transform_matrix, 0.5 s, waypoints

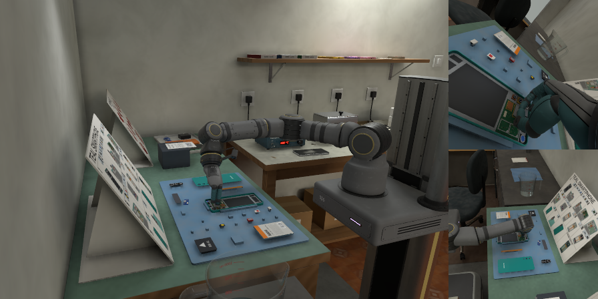R 532 -68 15, 0 2 -100, 25 97 2, 0, tips 14 33 91, 16 43 92, 6 36 62. Base. Camera 804 749 452, -32 -90 -30, -94 33 1
matrix: -0.967 0.254 0.002 0.532 0.254 0.967 0.020 -0.068 0.003 0.020 -1.000 0.015; gripper: 0.000; thumb: 0.014 0.033 0.091; index: 0.016 0.043 0.092; middle: 0.006 0.036 0.062
base: 0.000 0.000 0.000

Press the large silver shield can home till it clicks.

matrix: -0.995 0.101 0.004 0.533 0.101 0.994 0.035 -0.067 0.000 0.035 -0.999 0.008; thumb: 0.015 0.035 0.089; index: 0.017 0.040 0.090; middle: 0.006 0.036 0.059
